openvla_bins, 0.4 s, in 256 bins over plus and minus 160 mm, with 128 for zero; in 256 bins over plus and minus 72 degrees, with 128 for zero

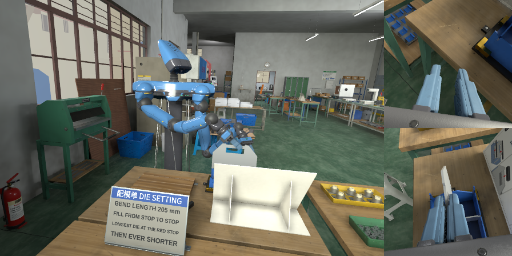R 269 107 1228, 71 70 3, -17 21 -96, 7. L 405 178 1476, 30 82 -49, -90 6 -44, 23. Base. Camera 1484, 4 -97 -22

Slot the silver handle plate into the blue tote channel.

128 139 130 128 129 128 0 128 128 128 128 128 128 62 128 128 128
